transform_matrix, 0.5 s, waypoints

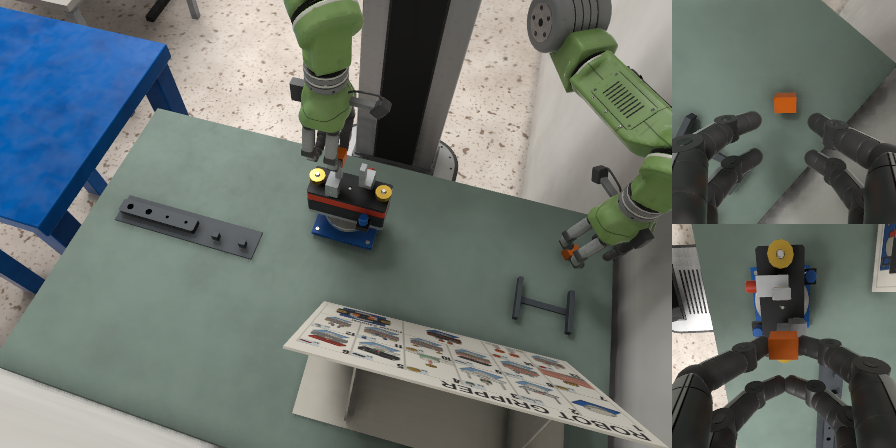R 493 -41 1000, 2 2 -100, 100 -2 2, 18, tips 19 -17 146, 18 17 146, -18 6 143, -18 -5 143. L 465 425 864, 0 0 -100, -53 85 0, 38, tips 18 27 146, 18 -27 146, -18 -27 147, -18 27 147. Base. Camera 933 111 1603, -46 -15 -88, -30 95 -1
right matrix: 0.016 1.000 0.023 0.493 1.000 -0.017 0.015 -0.041 0.016 0.022 -1.000 1.000; gripper: 0.018; thumb: 0.019 -0.017 0.146; index: 0.018 0.017 0.146; middle: -0.018 0.006 0.143; ring: -0.018 -0.005 0.143
left matrix: -0.845 -0.534 0.001 0.465 -0.534 0.845 -0.002 0.425 0.000 -0.002 -1.000 0.864; gripper: 0.038; thumb: 0.018 0.027 0.146; index: 0.018 -0.027 0.146; middle: -0.018 -0.027 0.147; ring: -0.018 0.027 0.147
base: 0.000 0.000 0.000

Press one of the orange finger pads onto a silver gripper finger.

right matrix: 0.016 1.000 0.021 0.493 1.000 -0.017 0.013 -0.042 0.013 0.021 -1.000 0.996; gripper: 0.002; thumb: 0.019 -0.003 0.141; index: 0.016 -0.003 0.138; middle: -0.018 -0.003 0.139; ring: -0.018 0.003 0.139
left matrix: -0.845 -0.534 0.000 0.465 -0.534 0.845 -0.002 0.425 0.001 -0.002 -1.000 0.864; thumb: 0.018 0.026 0.146
